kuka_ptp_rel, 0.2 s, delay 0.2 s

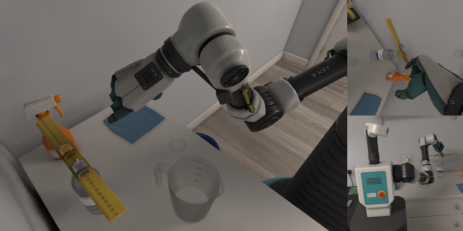R joints 59 25 91 -2 -99 -27, 581 -488 272, 3 -56 -83, 100 0 4, 47, tips 15 4 124, 15 89 126, 6 43 74, -10 40 66, -21 39 59. Torso joints 276. Camera 752 -180 606, -49 -50 -72, -71 70 0

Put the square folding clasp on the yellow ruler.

END
